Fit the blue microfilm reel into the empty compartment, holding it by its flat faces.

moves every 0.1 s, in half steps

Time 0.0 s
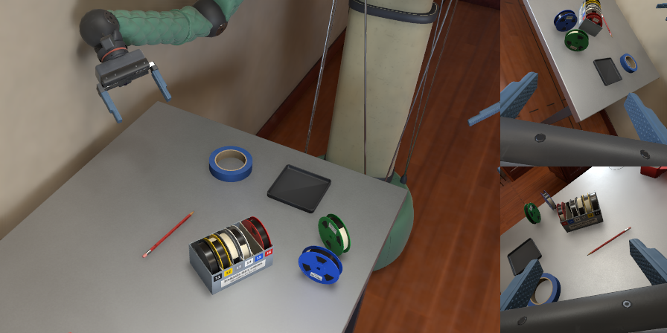C542 R449697507552553433417511445110e476712648 L631696484415550482461464585110e755695590

R500498502500500500460 L500496502
R508498497500498500460 L500496502
R519500490500498502460
R539506475503494506460
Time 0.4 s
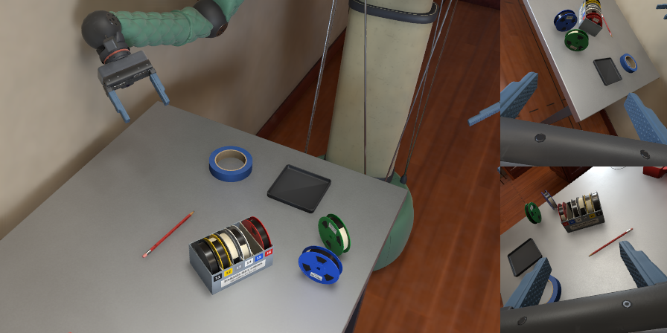C542 R451697505552554434418511444076e476712647 L631696484415550482461464585110e755695590

R564510459505490507460
R580512445505486509475
R588514440505486511500
R588514440506486513500
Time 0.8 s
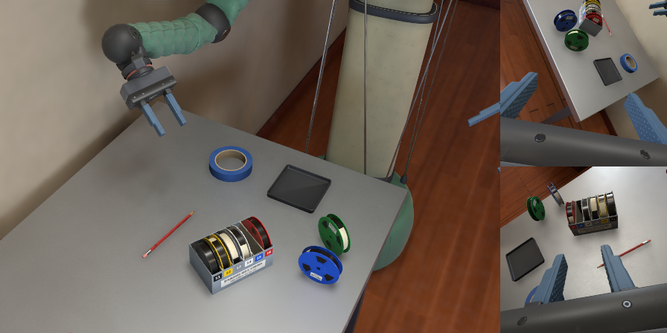C542 R466700495554559440422508437044e478712639 L630696484415550482461464585110e755695590

R590514441505486511500
R590514441505486511500
R590514441505486511500
R590516440507486511500
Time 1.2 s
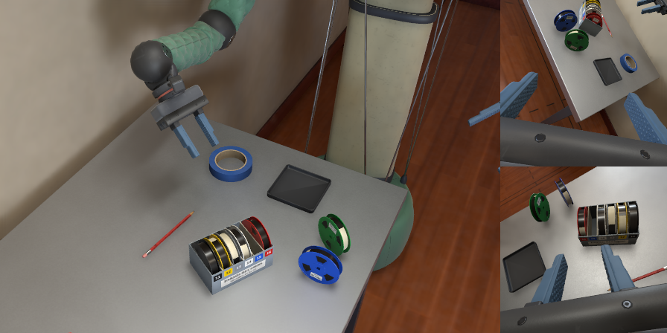C542 R487705481554567449429504429044e482710627 L631696484415550482461464585110e755695590

R590516440507486511500
R588514440505486511500
R590514440505484511500
R586514440505484511500
